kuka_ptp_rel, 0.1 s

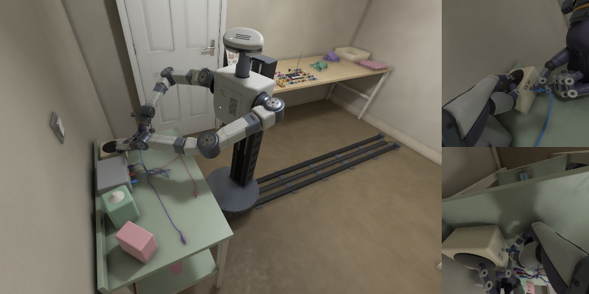R joints 27 76 -51 109 -113 27 16, 556 -338 799, 92 38 -13, -18 9 -98, 0, tips 15 38 124, 16 56 126, 6 45 63, -11 43 56, -22 42 51. L joints 70 -14 -85 45 72 -26 -3, 611 -294 809, 15 -30 -94, -46 82 -34, 0, tips 33 -78 95, 30 -116 118, 5 -40 63, -10 -37 59, -22 -37 54. Torso joints 611. Base. Camera 836 627 1598, -55 -51 -66, -71 70 5

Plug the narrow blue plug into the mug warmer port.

R: PTP_REL {A1 -0.04, A2 0.08, A3 0.00, A4 0.03, A5 0.07, A6 -0.06, A7 -0.05}
L: SET_index({index_x -0.2, index_y 4.1, index_z 0.3})
